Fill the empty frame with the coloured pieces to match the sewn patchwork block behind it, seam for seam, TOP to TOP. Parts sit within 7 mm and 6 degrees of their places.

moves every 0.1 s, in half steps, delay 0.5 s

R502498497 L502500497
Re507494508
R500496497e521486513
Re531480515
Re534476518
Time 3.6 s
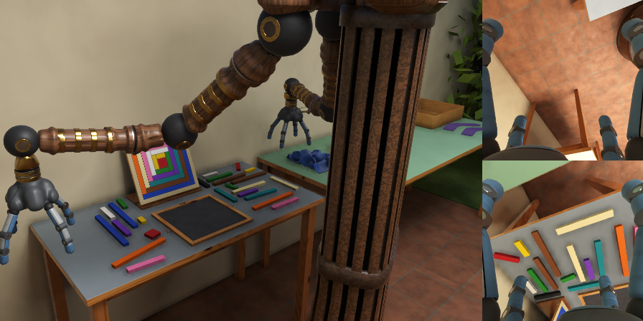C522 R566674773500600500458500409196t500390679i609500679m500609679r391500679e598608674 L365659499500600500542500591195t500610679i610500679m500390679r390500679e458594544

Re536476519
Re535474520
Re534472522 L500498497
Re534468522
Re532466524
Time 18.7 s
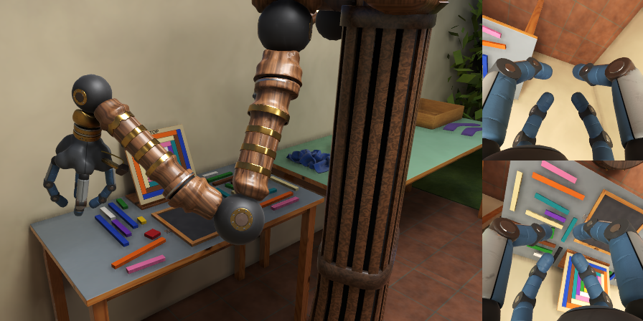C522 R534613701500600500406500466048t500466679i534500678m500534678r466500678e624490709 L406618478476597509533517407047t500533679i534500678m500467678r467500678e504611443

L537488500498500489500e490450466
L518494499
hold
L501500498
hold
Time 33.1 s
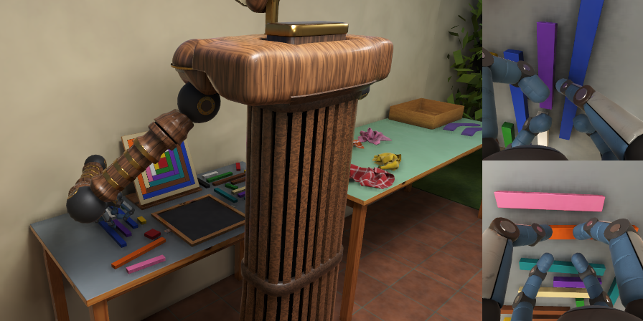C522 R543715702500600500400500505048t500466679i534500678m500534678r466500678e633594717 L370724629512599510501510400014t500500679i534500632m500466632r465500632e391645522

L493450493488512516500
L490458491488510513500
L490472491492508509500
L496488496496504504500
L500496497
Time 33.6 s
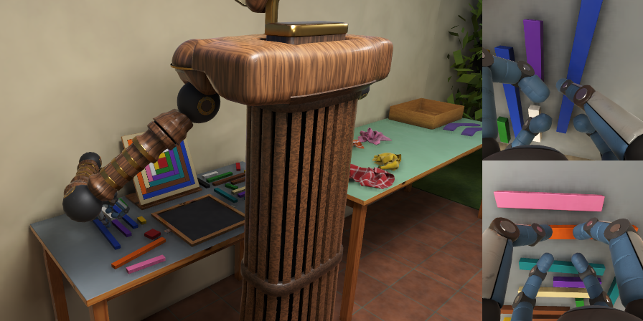C522 R543715702500600500400500505048t500466679i534500678m500534678r466500678e633594717 L367719626509599508499508400015t500500679i534500632m500466632r465500632e389642520

hold
hold
Lt500506503i501500505m500499505r499500505
Lt500532510i512500525m500489525r489500525
Lt500571511i540500544m500460544r460500544
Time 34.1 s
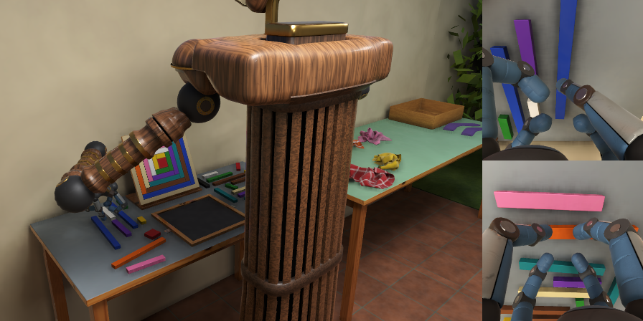C522 R543715702500600500400500505048t500466679i534500678m500534678r466500678e633594717 L364711624500600500492500400015t500500679i534500632m500466632r465500632e384636521

Lt500584501i559500539m500441539r441500539
Lt500575489i557500520m500443520r444500520
hold
Li519500499m500481499r481501499
hold
Lt500502499m500495499r495500499
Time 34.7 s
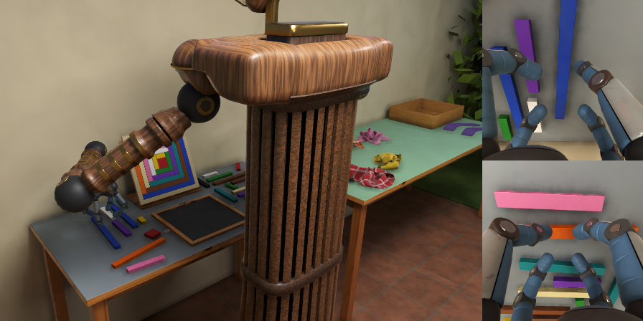C522 R543715702500600500400500505048t500466679i534500678m500534678r466500678e633594717 L364711624500600500492500400090t500552691i558500669m500442670r441500670e384636522

hold
Lt500497501i499500500m500501500r501500500
Lt500487501i493500500m500507500r506500500
L501500499t500487501i488500500m500512500r512500500
Lt500491499i489500499m500510499r511500499
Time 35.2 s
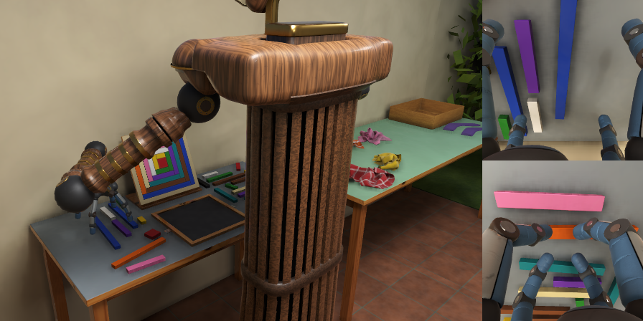C522 R543715702500600500400500505048t500466679i534500678m500534678r466500678e633594717 L364711624500600500492500400195t500609679i609500679m500391679r391500679e384636522

L500500497t500495499i490500499m500510499r510500499
L500500497t500496500i489500500m500511500r511500500
L501502499500502500500t500495500i488500500m500512500r512500500
Lt500494500i488500500m500512500r512500500
Lt500493500i488500500m500512500r512500500
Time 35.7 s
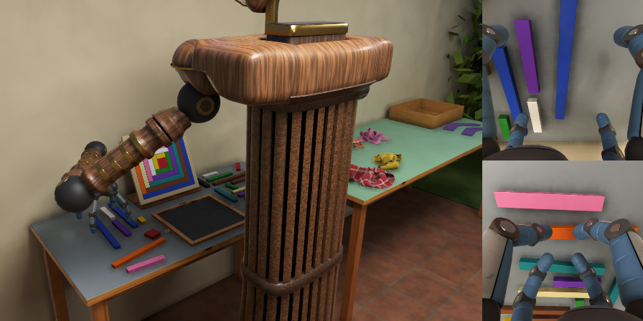C522 R543715702500600500400500505048t500466679i534500678m500534678r466500678e633594717 L364711624500600500492500400178t500598680i600500679m500400680r400500679e384636522

L500500497t500492500i488500500m500512500r512500500
L500502497t500492500i488500500m500512500r512500500
L501502499500502500500t500491500i488500500m500512500r512500500
Lt500491500i488500500m500512500r512500500
L499500499t500490500i488500500m500512500r512500500
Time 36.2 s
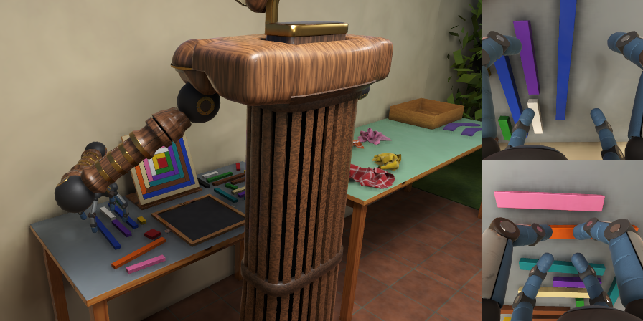C522 R543715702500600500400500505048t500466679i534500678m500534678r466500678e633594717 L364712624500600500491500400152t500589679i583500679m500417679r417500679e384636522

L499502499500502500500t500491500i488500500m500512500r512500500
Lt500489500i488500500m500512500r512500500e496494502
L501502499t500488500i488500500m500512500r512500500
L501502499501502501500t500488500i488500500m500512500r512500500
L501504499t500488500i488500500m500512500r512500500
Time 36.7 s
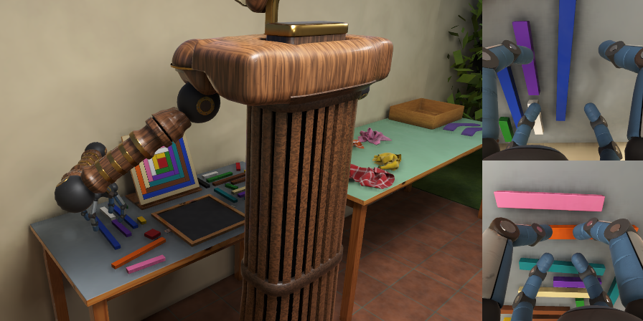C522 R543715702500600500400500505048t500466679i534500678m500534678r466500678e633594717 L364712624500600500490500400121t500576679i564500679m500435679r435500679e384636522

L500502497500502500500t500487500i488500500m500512500r512500500
L500502497t500487500i489500500m500511500r511500500
L501502499500502500500t500487500i494500500m500506500r505500500
L501502499t500487500i496500500m500504500r504500500
L501502499500502500500t500497499i495500499m500505499r505500499
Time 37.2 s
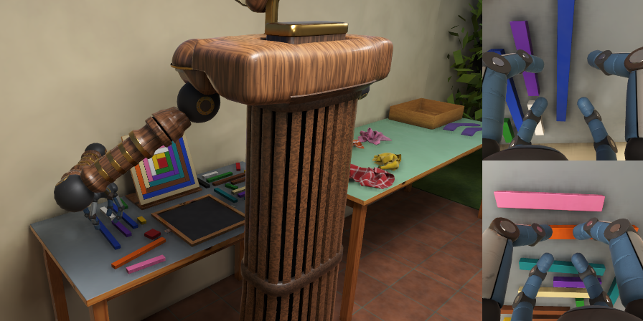C522 R543715702500600500400500505048t500466679i534500678m500534678r466500678e633594717 L364713624500600500489500401085t500558679i546500679m500453679r453500679e383635522

L501502499t500499500i499500500m500501500r501500500
L501502499500502500500t500499500i499500500m500501500r501500500
L500502497t500494499i496500498m500505498r504500498
Lt500497500i501500500m500499500r499500500
L500500500t500498500
